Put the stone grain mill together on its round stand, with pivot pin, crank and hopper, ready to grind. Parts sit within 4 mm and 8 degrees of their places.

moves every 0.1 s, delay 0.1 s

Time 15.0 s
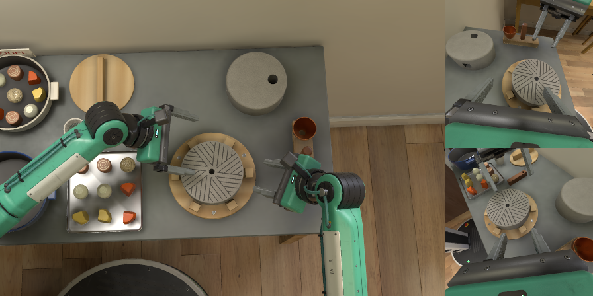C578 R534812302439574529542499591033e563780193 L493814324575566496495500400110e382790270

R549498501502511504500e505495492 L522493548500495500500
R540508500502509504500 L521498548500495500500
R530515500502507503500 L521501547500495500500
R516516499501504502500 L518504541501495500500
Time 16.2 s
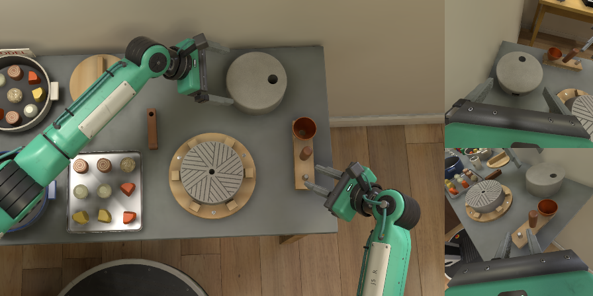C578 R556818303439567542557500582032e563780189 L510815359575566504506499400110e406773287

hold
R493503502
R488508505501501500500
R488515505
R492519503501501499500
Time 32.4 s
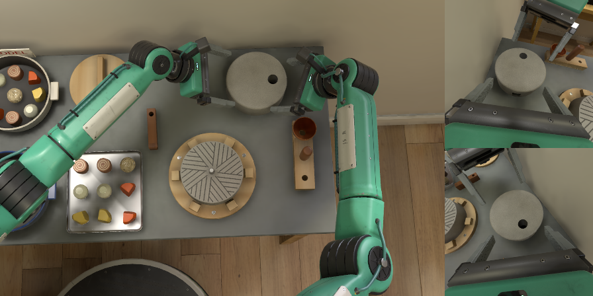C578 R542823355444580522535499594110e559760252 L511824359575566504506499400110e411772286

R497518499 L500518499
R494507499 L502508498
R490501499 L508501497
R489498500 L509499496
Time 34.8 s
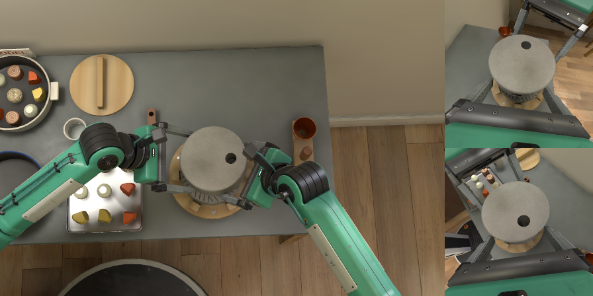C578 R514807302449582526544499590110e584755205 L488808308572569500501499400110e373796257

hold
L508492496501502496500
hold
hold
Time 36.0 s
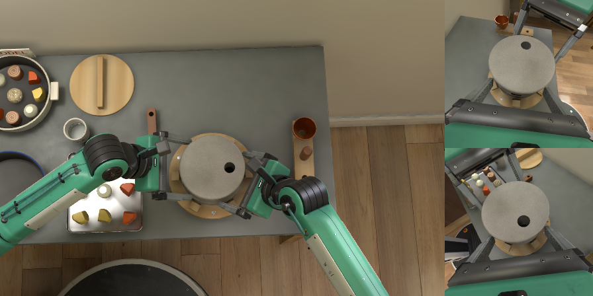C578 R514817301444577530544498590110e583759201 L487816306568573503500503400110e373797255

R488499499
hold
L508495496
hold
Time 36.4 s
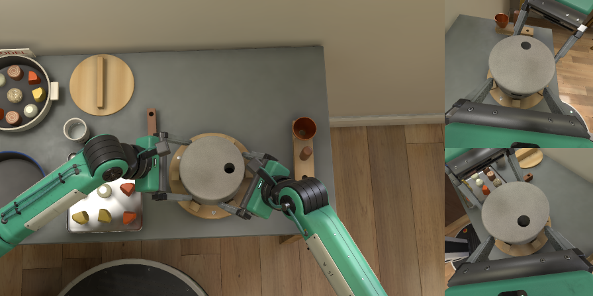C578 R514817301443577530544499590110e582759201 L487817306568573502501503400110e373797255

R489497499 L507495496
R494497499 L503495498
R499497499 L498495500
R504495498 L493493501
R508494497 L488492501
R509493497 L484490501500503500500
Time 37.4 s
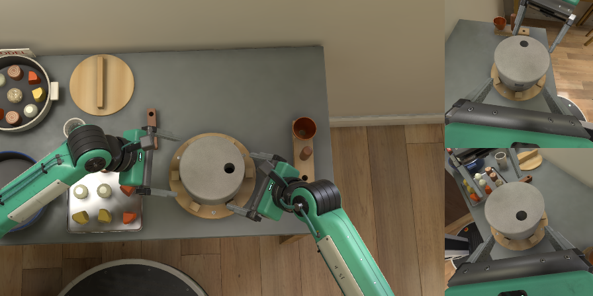C578 R519813300441575530543498590110e586754198 L480811308568573494488503401110e366793263

R517492500501506501460 L490499509500518503460
R519494502501507502460 L491500510500518503460
R520496503501508502472 L491502511500517503467
R520496504501508502500 L492503511501517503500
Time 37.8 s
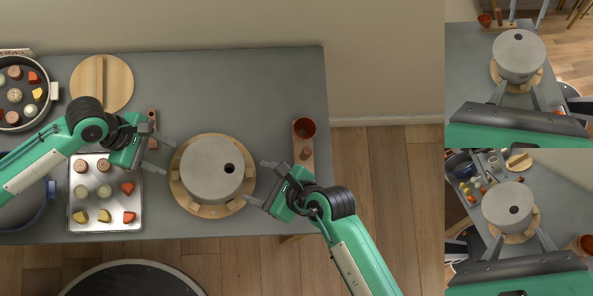C578 R527811300442573537552498586060e588750194 L476812313561576477462502407032e367787274

R520497504501508502500 L492503511501518503500
R521498505501508501500 L492503512501518502500
R520498505501508501500 L492503513501517502500
R520499506501508502500 L492504512502517503500
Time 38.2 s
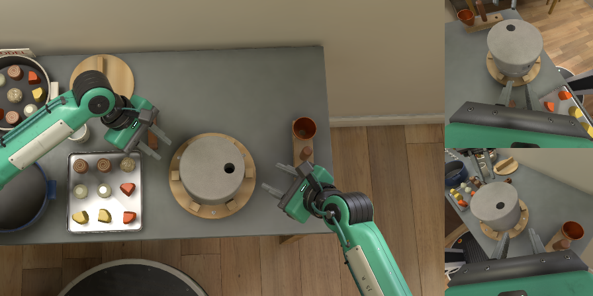C578 R536810302445571544561498579042e589747191 L473813318551578463439502420029e371781283

R520499507501508502500 L493504512502517503500
R519500507501508501500 L493504512502517502500
R519501507501508501500 L492504513502517502500
R518501509502508501500 L492505513503518502500
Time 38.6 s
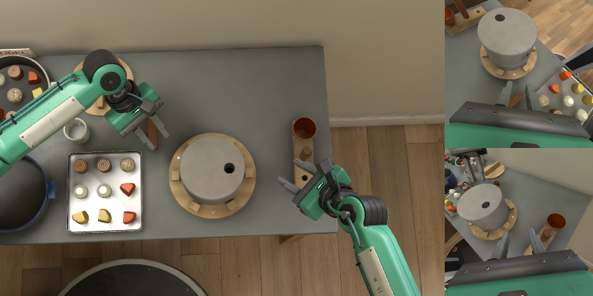C578 R545810305449569551570499571042e590746189 L470816323537581454421501438029e377775291

R517501509502507501500 L493505513503518502500
R515501509501507501500 L493505513503517502500
R512501508501506501500 L494504513503517502500
R510501508501505501500 L493505513503517502500
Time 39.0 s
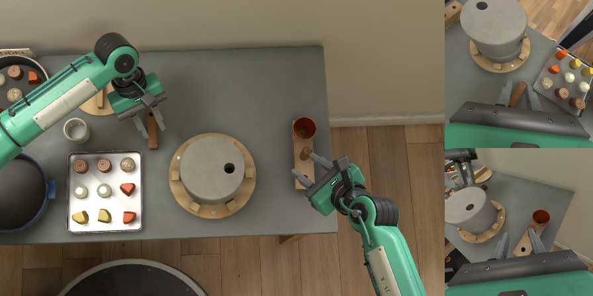C578 R552811309453567558577499563042e589747189 L468818329522583449408501461029e385768297

R508501507501504500500 L493505513503517501500
R506501506 L493505513503515501500
R504501505500501500500 L494504512503513501500
R502500504 L495503511502509501500
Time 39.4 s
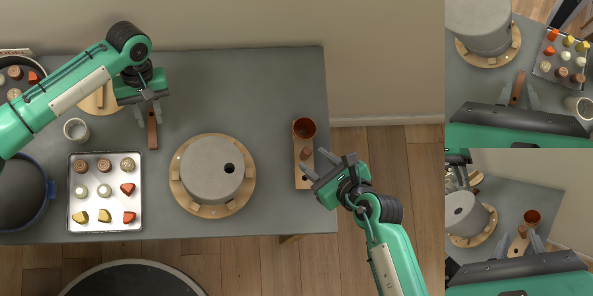C578 R556812312456566561580499560042e588749190 L466821335508586449401500483029e392762301

R500499502 L497502509501505500500
R499499500 L497501505
hold
hold
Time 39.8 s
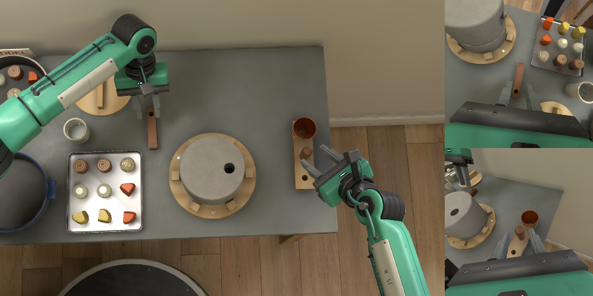C578 R556812314456566561580499560042e588750191 L465822338505586449400500490029e395760302

hold
hold
hold
L500504497500501500500
L501510494501502500500
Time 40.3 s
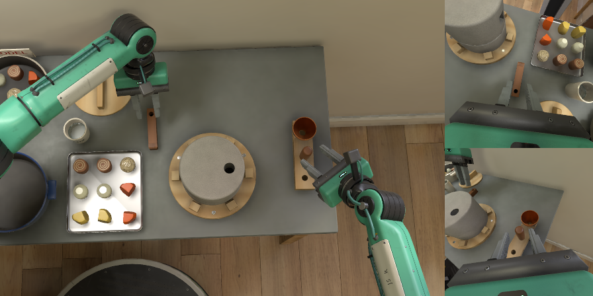C578 R556812313456566561580499560042e588750191 L465823338505586450400500491029e395760302

L501517492501503500500
L501520491501503500500
L500520493
L499517497
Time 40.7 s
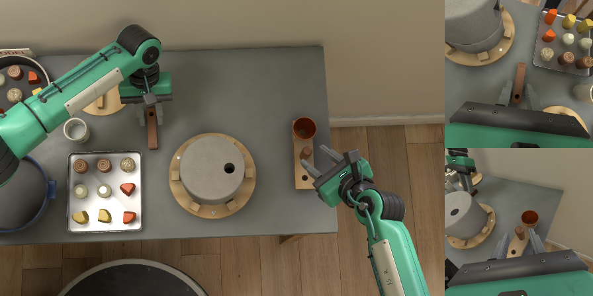C578 R556812313456566561580499560042e588750191 L466831335503587450400500494029e398762300

L499511499
L499507499
hold
hold
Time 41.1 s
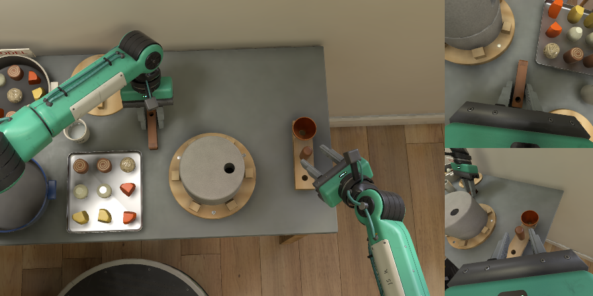C578 R556812313456566561580499560042e588750191 L466835335503587450400500494029e399763299

L499499499500500500481
hold
hold
hold
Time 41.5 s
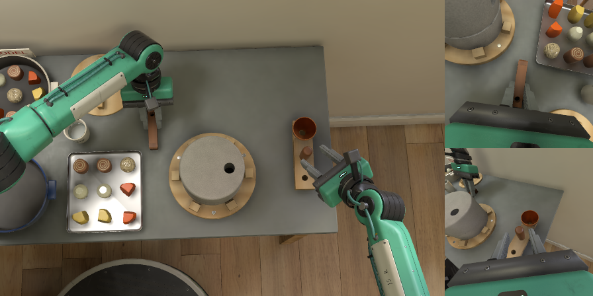C578 R556812313456566561580499560042e588750191 L466835335503587450400500494019e400763299

hold
L499493499500499500500
L499486498500497500500e492497504
L499483496500492499500
L499484493500487499500
L499486490500483500500
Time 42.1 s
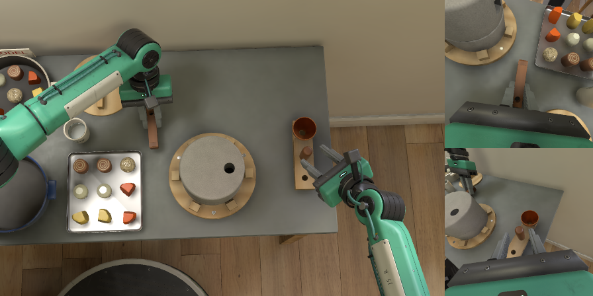C578 R556812313456566561580499560042e588750191 L466830335507587451401500486019e392764299

L499488489500481500500
L499490488499480500500
L499491487499480500500
L499492486500481499500
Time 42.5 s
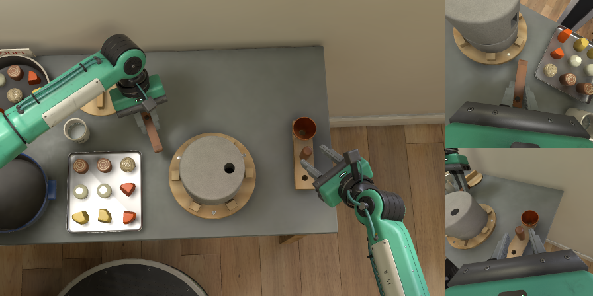C578 R556812313456566561580499560042e588750191 L466825330520587455409499459019e381771295

L499492486500481499500
L498493486500481500500
L498493486500481500500
L498494486500481500500
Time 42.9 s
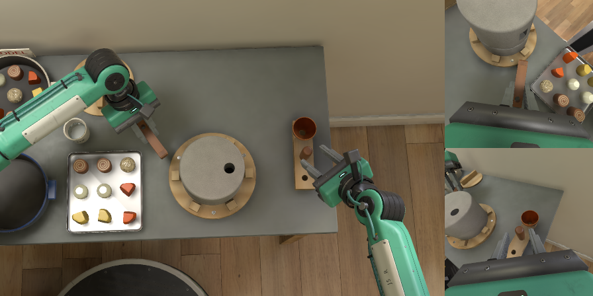C578 R556812313456566561580499560042e588750191 L465822325532587463424500435019e372777288

L498494487500481499500e482510485
L498495486499481499500
L498495486499481500500
L498495486500481500500
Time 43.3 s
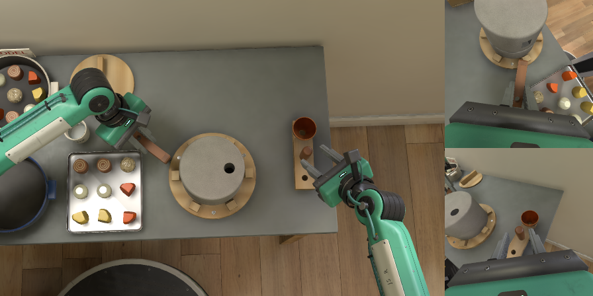C578 R556812313456566561580499560042e588750191 L465820319542587472445500416019e364782281

L497495487500481500500
L497495487500481500500
L497495487500481500500
L497496486500482500500
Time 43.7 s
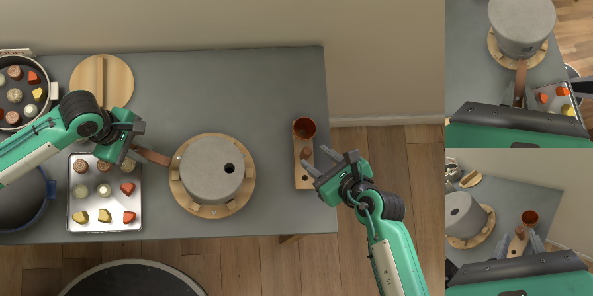C578 R556812313456566561580499560042e588750191 L464818314547587485471500404019e359787272

L497496487500484500500
L497496488500488500500
L497497489500492500500
R499499500 L500498492
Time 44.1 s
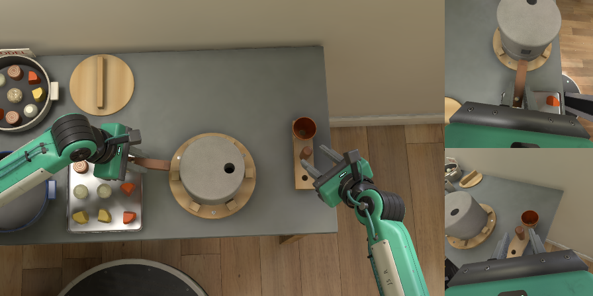C578 R556812313456566561580499560042e588750191 L463817309549587496492499400019e357790265

L503499496
hold
hold
hold
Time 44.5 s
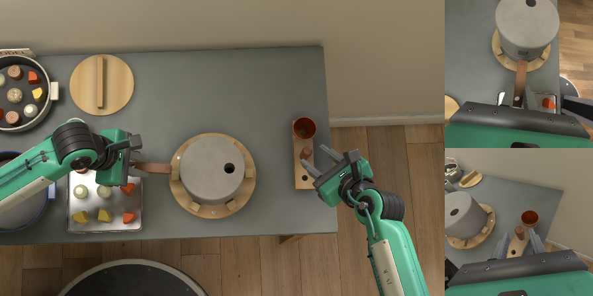C578 R557812314456566561580499560042e588750191 L464817307549587496494499400019e357790265

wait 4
L498499499
hold
hold
hold
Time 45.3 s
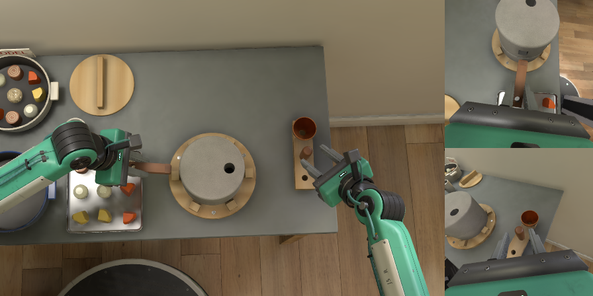C578 R556812314456566561580499560042e588750191 L464817307549587496494499400019e357790265

L506500500501498499500
L512500500501496499500e510502501
L513499499
L510498499
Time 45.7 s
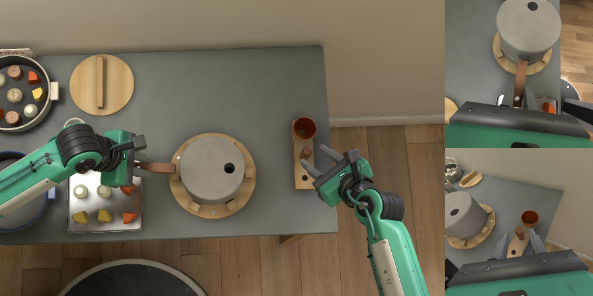C578 R556812314456566561580499560042e588750191 L468817308550587499497500400019e360791265

L507499499
L506499499
hold
L501499499
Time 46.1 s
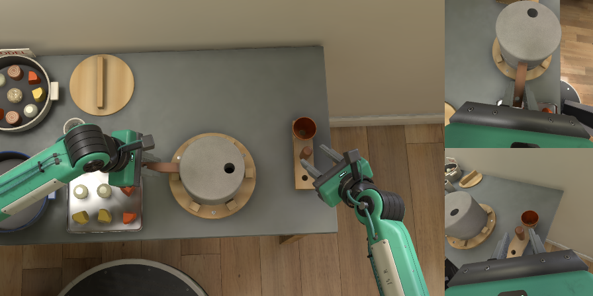C578 R556812314456566561580499560042e588750191 L471817308550587499497500400019e363791265

hold
hold
L505499499
L511500499
L513499499
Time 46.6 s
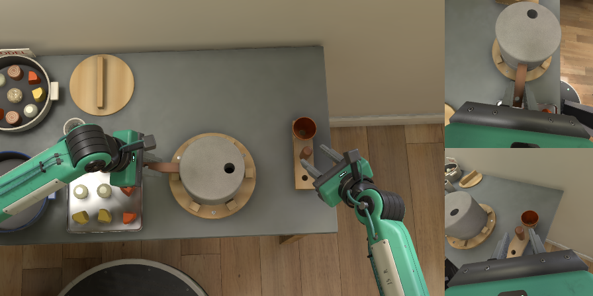C578 R556812314456566561580499560042e588750191 L472817307550587499497500400019e365792266

L511499499
L508499499
L505499499500500500515
hold
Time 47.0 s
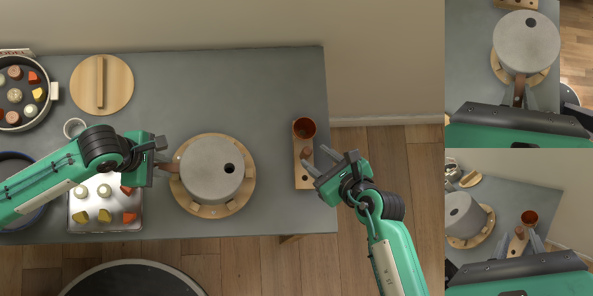C578 R556812314456566561580499560042e588750191 L477817307550587499497500400019e369792266

hold
hold
L499498499
L499492499
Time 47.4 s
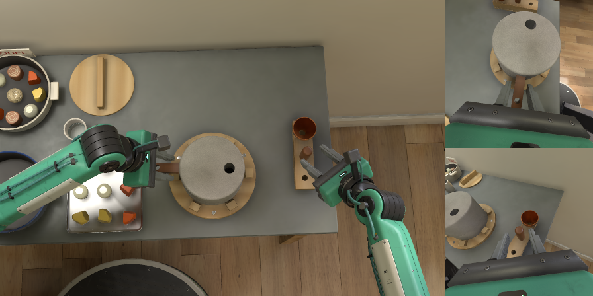C578 R556812314456566561580499560042e588750191 L477817307550587499497500400034e369792266

L497485499
L489480499500499498500
L478478498500498495500e478499498
L464479496500496492500e462500488
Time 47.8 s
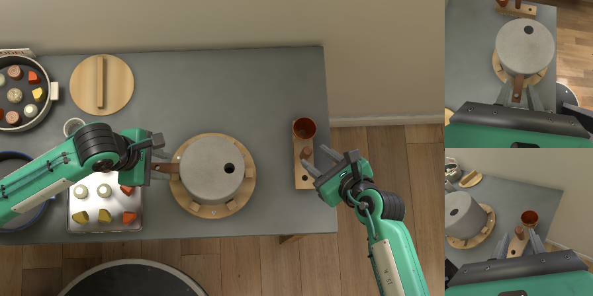C578 R557813314456566561580499560042e588750191 L473809307553585499499500400034e365791266

L452482495500495490500e450499478
L446485494500495489500e443497470
L445487494500495488500e441493466
L445488494501494488500
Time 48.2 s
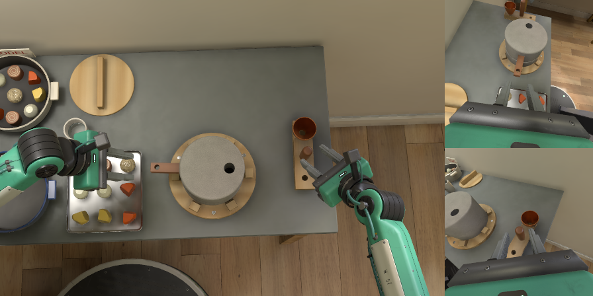C578 R556812314456566561580499560042e588750191 L452803305565576504506500400034e341790255

L446489495501495489500
L450491495501496490500
L458493496501496492500
L470495497501497495500
